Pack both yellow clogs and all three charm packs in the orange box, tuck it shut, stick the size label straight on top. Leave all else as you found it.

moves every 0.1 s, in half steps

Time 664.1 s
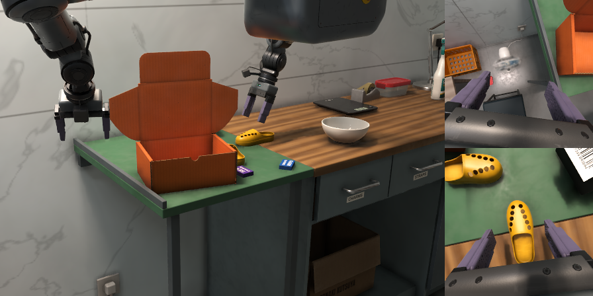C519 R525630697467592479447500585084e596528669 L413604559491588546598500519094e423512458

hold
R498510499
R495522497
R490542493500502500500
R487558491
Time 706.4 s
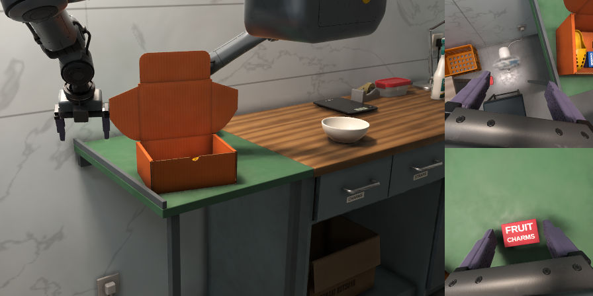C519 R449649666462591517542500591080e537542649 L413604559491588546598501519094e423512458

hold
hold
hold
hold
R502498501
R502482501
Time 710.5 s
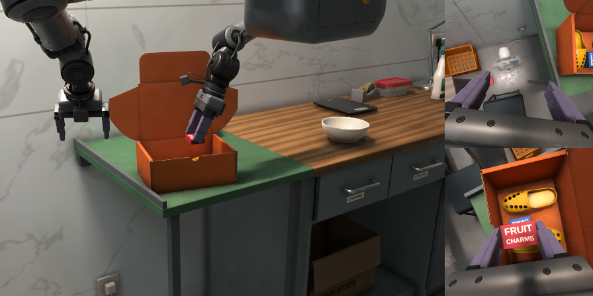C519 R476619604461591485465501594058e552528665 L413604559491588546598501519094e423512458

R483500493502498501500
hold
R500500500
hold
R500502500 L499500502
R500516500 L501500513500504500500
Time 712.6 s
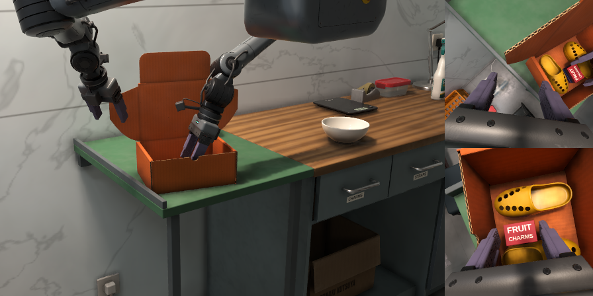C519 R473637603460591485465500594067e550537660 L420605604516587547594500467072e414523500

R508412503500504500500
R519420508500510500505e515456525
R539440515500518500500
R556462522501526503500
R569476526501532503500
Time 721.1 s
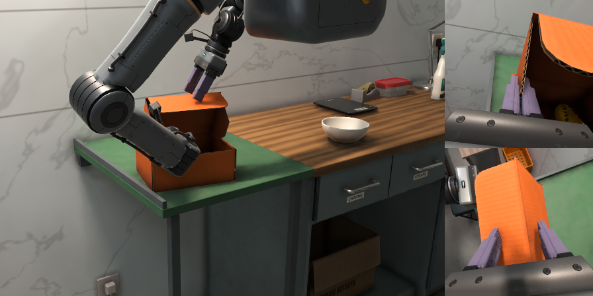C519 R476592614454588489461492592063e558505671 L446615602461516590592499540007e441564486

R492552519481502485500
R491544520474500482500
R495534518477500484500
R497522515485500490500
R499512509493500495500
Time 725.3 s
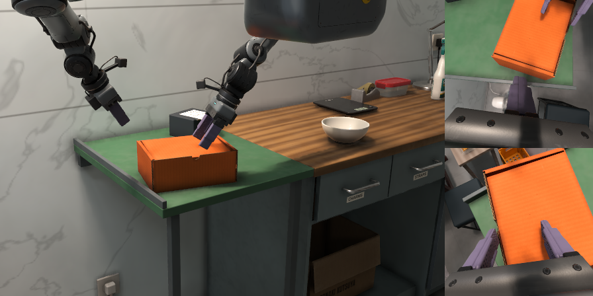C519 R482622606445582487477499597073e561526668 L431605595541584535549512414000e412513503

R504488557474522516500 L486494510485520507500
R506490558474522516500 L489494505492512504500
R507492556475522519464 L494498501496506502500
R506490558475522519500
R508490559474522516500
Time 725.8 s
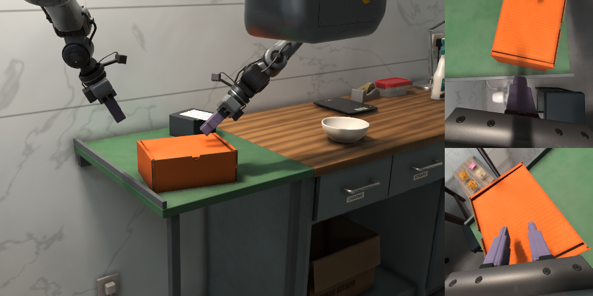C519 R483619622429568482496521598033e583527671 L428604597541588524539507408000e412510513

R505492559474522516500
R505492559476524517500e542504495
R508494559476524517500
R507496561474522516500
R507496561474522516500
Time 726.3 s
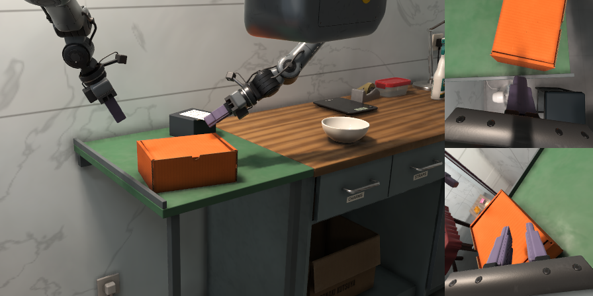C519 R486617638416552485511544589026e595528669 L428604597541588524539507408000e412510513

R507494561476522517500
R508494562476522517500
R508496562474522516500
R507496561474522516500
R507496561476522517500
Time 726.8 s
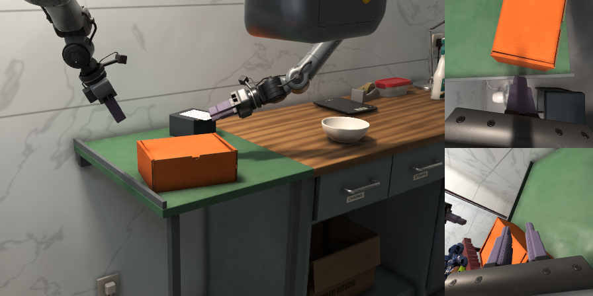C519 R488615655406535493519566572026e601533666 L428604597541588524540507408000e412510513

R508498562476524517500
R509504560474524516500
R508508559474522516500e495530487
R508512559474522516500e489536485
R508516559476522517500
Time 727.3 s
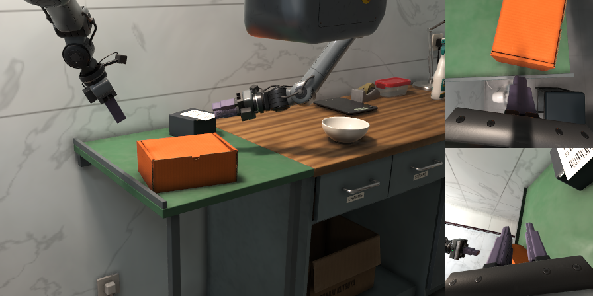C519 R491616672402519507520584550026e601541662 L428604597540588524539507408000e412510513

R510522556476524517500
R510526556474524516500
R508528555474522516500
R507530556474522516500
R508530555474524516500
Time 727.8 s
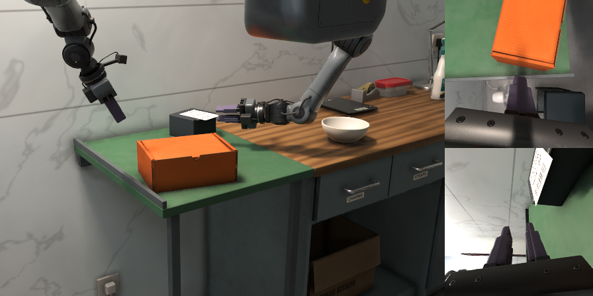C519 R493624688403507524513596524026e596555653 L428604597540588524539507408000e412510513

R510530553475524515500
R510530553477522516500
R509528550478520514500
R507520536483516510500
R506512523490512508500
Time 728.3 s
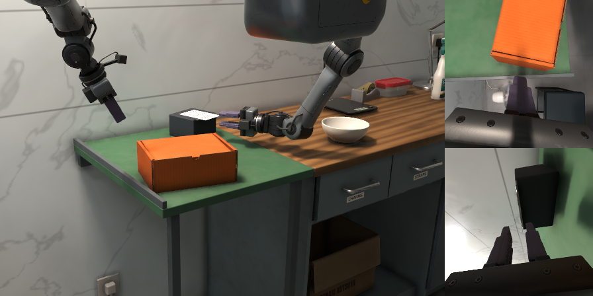C519 R496631701409500541501600502026e587567642 L428604597540588524539507408000e412510513

R504506512
hold
hold
R498500499498500499500
hold
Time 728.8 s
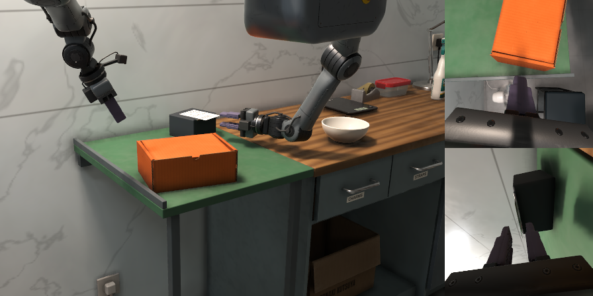C519 R497632702410500544500600500026e586568641 L428604597540588524539507408000e412510513

hold
R501500506500490500500
R496500509502482501500
R484498513502486501500
R468500512500492500500
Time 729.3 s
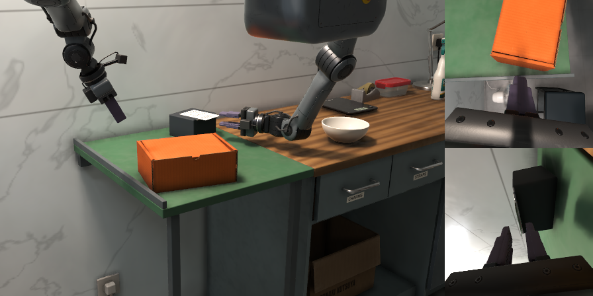C519 R496632704407500536500600500026e580570639 L428604597541588524539507408000e412510513

R461500514e435508482
R461500514500500500474
R469502510
R481500506
hold
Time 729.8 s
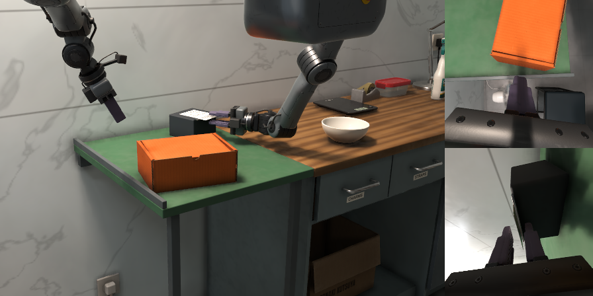C519 R486632707406500534500600500015e567571635 L428604597540588524539507408000e412510513

hold
R500502500
hold
hold
R499498502
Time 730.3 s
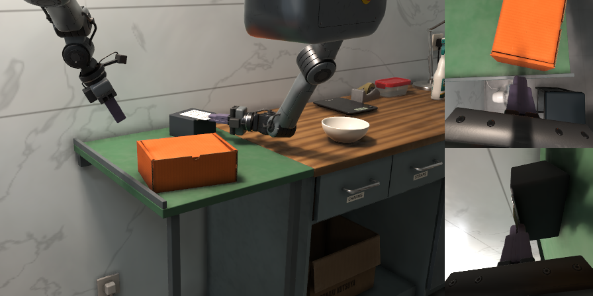C519 R486632707406500534500600500000e566571635 L428604597540588524539507408000e412510513

R499492502
R499482502e536488525
R498468503e566474548
R499456502e574462561 L502500501
R502452494e570452561
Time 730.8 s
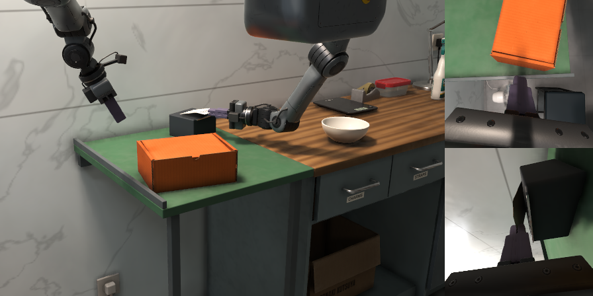C519 R486627707406500534500600500000e578566644 L428604597540588525540507408000e412510513

R503450485
R497446469500504500500
R494446449500508500500
R493446427500510500500
R492446414500512500500
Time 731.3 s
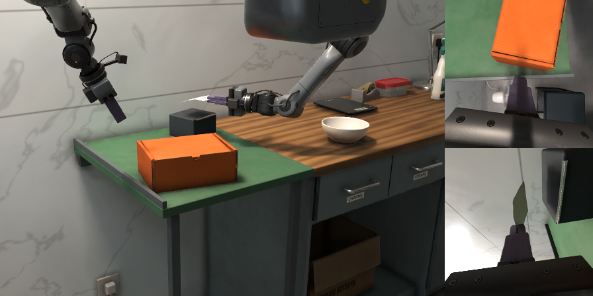C519 R485611697408501540501600500000e595553655 L429604597541588525540507408000e412510512

R490448410499512502500
R489454407499512502500
R489462404502514501500e498514489
R490472403502514501500e485526483
R488480402499512502500
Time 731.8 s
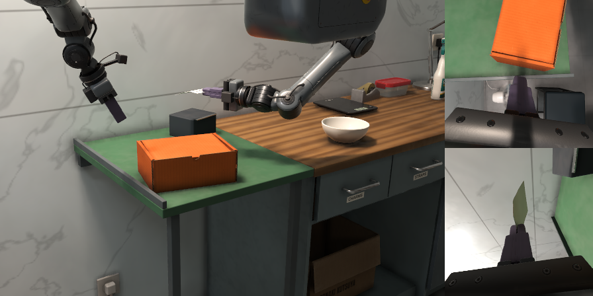C519 R482599671414501552501600500000e598555653 L429604597541588524539507408000e412510513

R489488400499514502500
R490496398502514501500e473564437
R490502396502514501500e482574414
R490508398502514501500e490578391
R490514398500514500500e495574375
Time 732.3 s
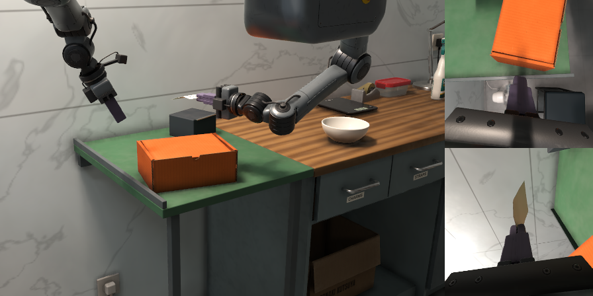C519 R479599643422500562500600500000e592572634 L429604597541588524539507408000e412510513

R491522401500514500500e494566362
R491530404502514501500e491552355
R492538407502514501500e487538350
R492544409499514502500e484522348
R494548413499512502500e479506351
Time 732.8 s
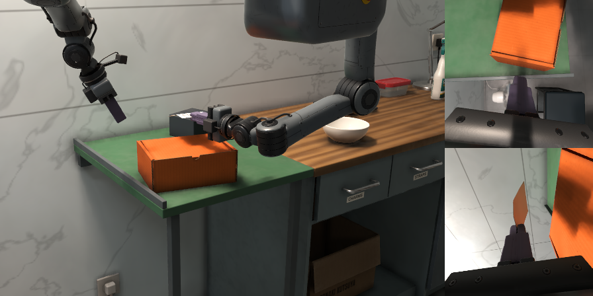C519 R477606620430500572500600500000e588585593 L429604597541588524539507408000e412510513

R494546421500512500500e474492362
R495534441500508500500e477488396
R496520463500506500500
R500510486
hold
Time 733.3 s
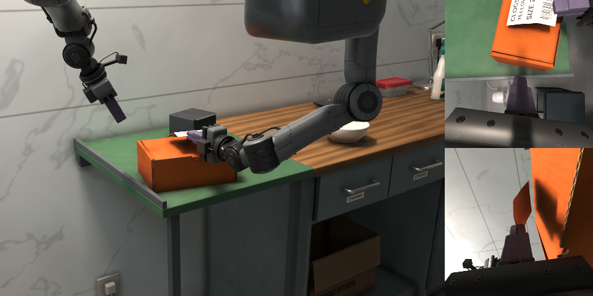C519 R475616603437500577500600500000e582583570 L429604597540588524539507408000e412510513

R500500500
hold
L502500501
R500504500498500499500 L509506508
R500510500495500497500 L522512520
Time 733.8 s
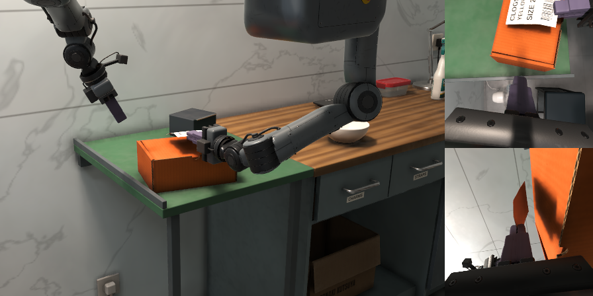C519 R475616603437500577500600500000e582583570 L429605597540588524539507408000e412510513

R500516500491500496500 L541522539
R502522501488500496500 L556530553500502500500
R502524501488500496500 L566536563
R500524500489500495500 L569536562
R500518500491500496500 L569532558500502500500
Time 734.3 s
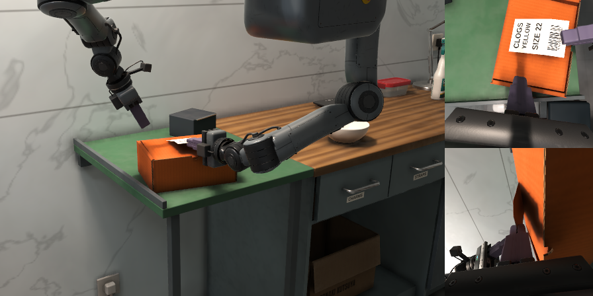C519 R475621603437509577503600491000e583583569 L443612610541588524538507408000e416517527

R500512500494500498500 L568528550
L565522540
L563516532
L561514528500502500500
L556514524
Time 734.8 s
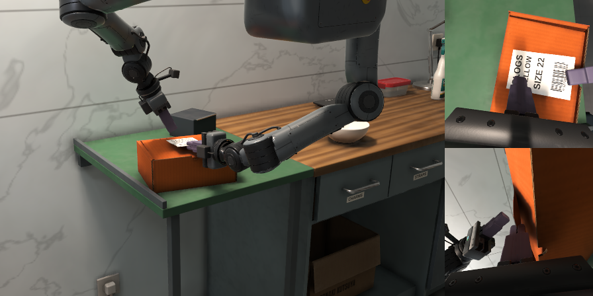C519 R475623603437513577505599487000e583583569 L463619622541588523537507407000e423523540

L543518518
L526522511
L512528504
L503528502
L500522500
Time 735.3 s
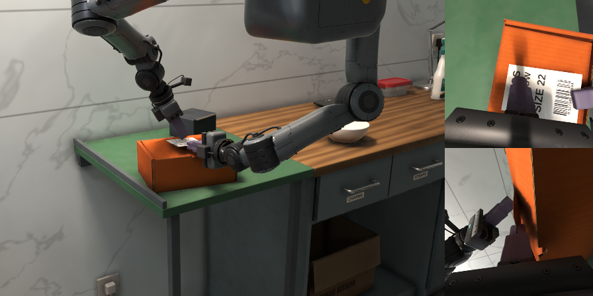C519 R475623603437513577505599487000e583583569 L470625625541588523537507407000e427528544

R499500502500500500511 L500514500
hold
hold
R500500500
hold
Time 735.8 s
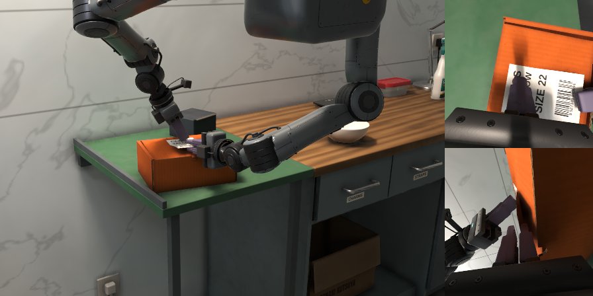C519 R475623603437513577505599487011e583583569 L470626625542588523537507407000e428528544

L501506498
hold
R508498491
R518496481 L501504498
R531492466 L504494491
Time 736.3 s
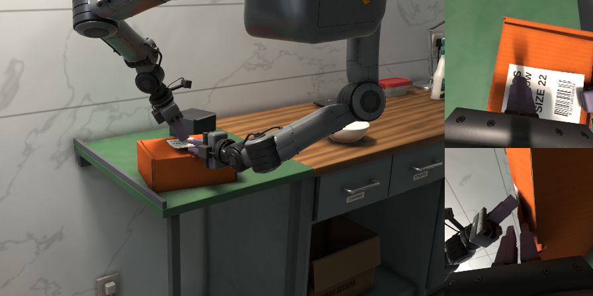C519 R477623601437513577505599487011e584583568 L470626625542588523537507407000e428529544

R541488455500500500539 L509486477
R543482452e543486466 L516490460
R540476460e546482466 L521504449
R537474467 L516516463
R531474473 L506516485
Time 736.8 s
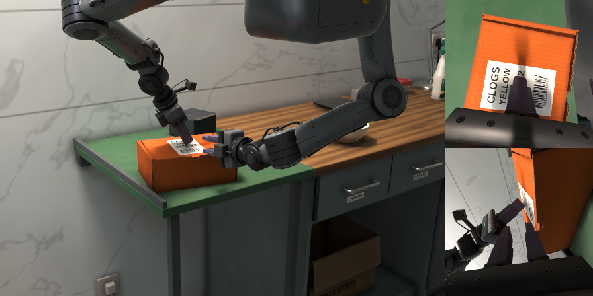C519 R487618590437513576505599487025e595579561 L473625615541588523537507407000e424529537

R521480483 L501510498
R512488489500500500500e516492487 L501504498
L504494491
L509486480
L513490463
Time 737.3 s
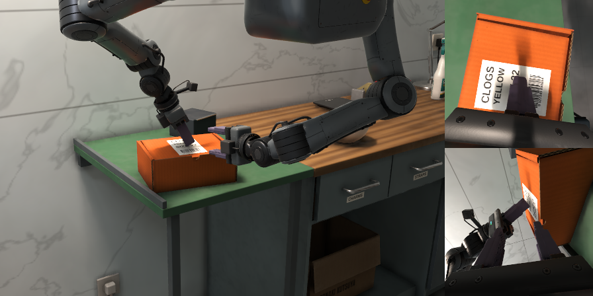C519 R491615587437513576505599487050e599578559 L475625612541588523537507407000e423529535

R500500500 L518504454
L515516464
L509516484e499504494
L502510497e501498503
hold
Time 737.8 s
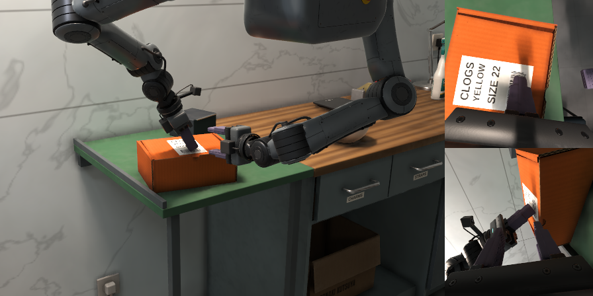C519 R491615587437513576505599487050e599578559 L477627605542588523537507407000e421529530

hold
hold
L498482499500500500540
L495456494500500500540
L484438481500500500540
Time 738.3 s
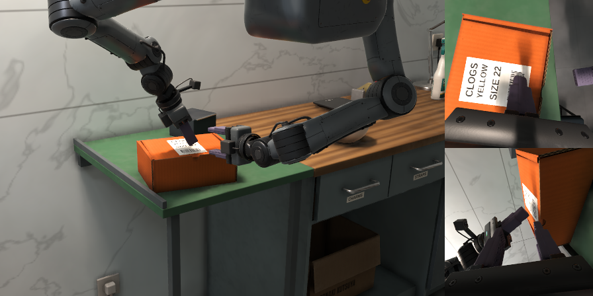C519 R491615587437513576505599487050e599578559 L477621604542588523537507407001e419527529

L472436466500500500540
L470440462500500500540
L473448465500500500527
L480464476
L489478485
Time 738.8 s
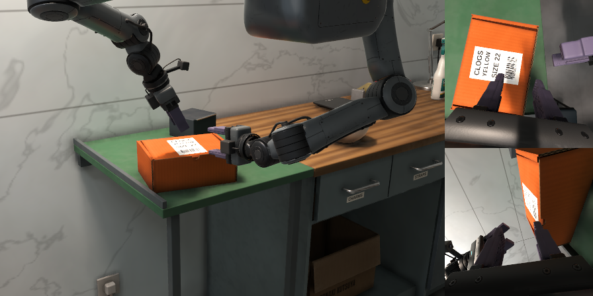C519 R491615587437513576505599487050e599578559 L469607596541588524537508407050e414517517

L497490493
L498498499
hold
hold
hold
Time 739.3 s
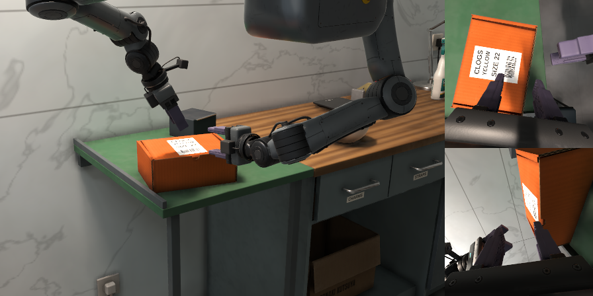C519 R491615587437513576505599487050e599578559 L469607595541588523537507407050e413516516

hold
hold
hold
hold
hold
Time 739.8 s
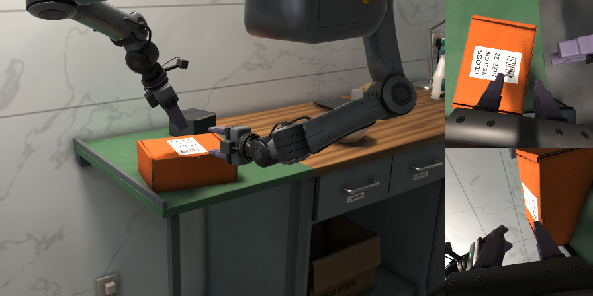C519 R491615587437513576505599487050e599578559 L469607595541588523537507407050e413516516

done
